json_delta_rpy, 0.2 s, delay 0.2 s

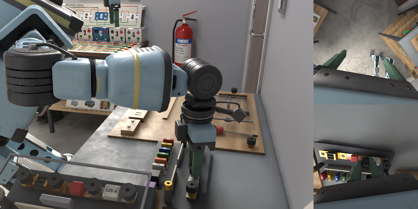R 391 -635 862, 0 -1 -100, -18 -98 1, 23. L 418 369 1046, 0 0 -100, 0 -100 0, 110. Base. Camera 128 -1147 1255, 29 87 -39, 95 -32 0

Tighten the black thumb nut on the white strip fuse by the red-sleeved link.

{"right": {"rotation": {"roll": 0.1, "pitch": -0.1, "yaw": -23.6}, "grip": 0.19}}
